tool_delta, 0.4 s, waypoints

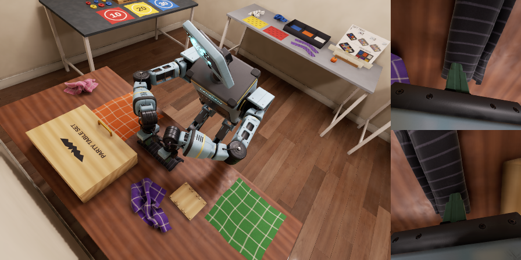R -79 962 663, -1 100 1, -65 0 -76, 0. L 34 960 568, 0 100 0, 64 0 77, 0. Base. Camera 1005, 15 76 63, 98 -19 0

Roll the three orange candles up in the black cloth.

R500505508500500500500 L499494509500500500501
